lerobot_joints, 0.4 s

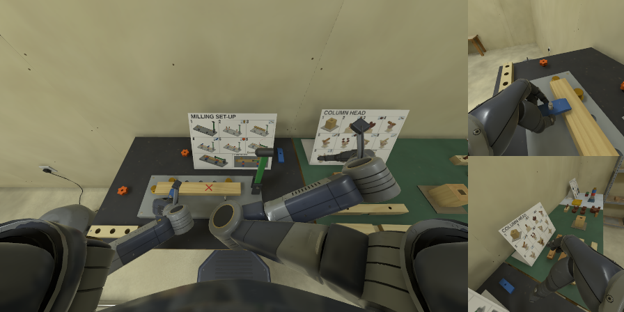R joints -58 53 89 140 -36 -74 22, 400 -339 302, 63 11 -77, 17 -98 0, 96, tips 15 -12 123, 21 106 124, 4 106 125, -13 107 122, -28 104 102. L joints 93 39 -146 110 -23 -95 159, 348 279 44, 53 0 -85, 0 -100 0, 14, tips 17 -27 124, 16 -66 125, 6 -45 63, -10 -42 56, -22 -42 51. Torso joints 715. Base. Head 0 54. Camera 105 1 716, 58 0 -81, 0 -100 0
{"right_j1.pos": -58.1, "right_j2.pos": 52.6, "right_j3.pos": 89.2, "right_j4.pos": 140.2, "right_j5.pos": -35.9, "right_j6.pos": -74.1, "right_j7.pos": 21.9, "right_grip.pos": 100, "right_thumb_x.pos": 15.0, "right_thumb_y.pos": -12.0, "right_thumb_z.pos": 123.1, "right_index_x.pos": 21.1, "right_index_y.pos": 105.7, "right_index_z.pos": 124.2, "right_middle_x.pos": 4.0, "right_middle_y.pos": 106.3, "right_middle_z.pos": 125.3, "right_ring_x.pos": -12.5, "right_ring_y.pos": 106.7, "right_ring_z.pos": 121.6, "right_little_x.pos": -28.1, "right_little_y.pos": 104.4, "right_little_z.pos": 102.2, "left_j1.pos": 92.8, "left_j2.pos": 38.9, "left_j3.pos": -146.2, "left_j4.pos": 109.7, "left_j5.pos": -23.1, "left_j6.pos": -94.9, "left_j7.pos": 158.9, "left_grip.pos": 14, "left_thumb_x.pos": 16.8, "left_thumb_y.pos": -26.7, "left_thumb_z.pos": 124.1, "left_index_x.pos": 15.9, "left_index_y.pos": -65.6, "left_index_z.pos": 125.2, "left_middle_x.pos": 6.4, "left_middle_y.pos": -44.9, "left_middle_z.pos": 62.7, "left_ring_x.pos": -10.0, "left_ring_y.pos": -42.4, "left_ring_z.pos": 56.1, "left_little_x.pos": -21.8, "left_little_y.pos": -41.7, "left_little_z.pos": 51.1, "t1.pos": 714.8, "forward.pos": 0.0, "left.pos": 0.0, "turn_left.pos": 0.0, "pan.pos": 0.0, "tilt.pos": 54.4}

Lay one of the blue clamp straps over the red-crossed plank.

{"right_j1.pos": -58.1, "right_j2.pos": 52.6, "right_j3.pos": 89.2, "right_j4.pos": 140.2, "right_j5.pos": -35.9, "right_j6.pos": -74.1, "right_j7.pos": 21.9, "right_grip.pos": 76, "right_thumb_x.pos": 14.9, "right_thumb_y.pos": -12.0, "right_thumb_z.pos": 123.1, "right_index_x.pos": 16.4, "right_index_y.pos": 105.7, "right_index_z.pos": 124.2, "right_middle_x.pos": 5.3, "right_middle_y.pos": 45.5, "right_middle_z.pos": 83.8, "right_ring_x.pos": -10.5, "right_ring_y.pos": 41.0, "right_ring_z.pos": 82.8, "right_little_x.pos": -21.9, "right_little_y.pos": 44.6, "right_little_z.pos": 88.9, "left_j1.pos": 92.9, "left_j2.pos": 38.9, "left_j3.pos": -146.2, "left_j4.pos": 109.7, "left_j5.pos": -23.1, "left_j6.pos": -94.9, "left_j7.pos": 158.9, "left_grip.pos": 0, "left_thumb_x.pos": 18.5, "left_thumb_y.pos": -49.6, "left_thumb_z.pos": 117.0, "left_index_x.pos": 19.0, "left_index_y.pos": -42.8, "left_index_z.pos": 117.1, "left_middle_x.pos": 6.4, "left_middle_y.pos": -44.7, "left_middle_z.pos": 63.3, "left_ring_x.pos": -10.5, "left_ring_y.pos": -41.9, "left_ring_z.pos": 56.5, "left_little_x.pos": -21.2, "left_little_y.pos": -41.0, "left_little_z.pos": 51.5, "t1.pos": 714.8, "forward.pos": 0.0, "left.pos": 0.0, "turn_left.pos": 0.0, "pan.pos": -0.1, "tilt.pos": 54.4}
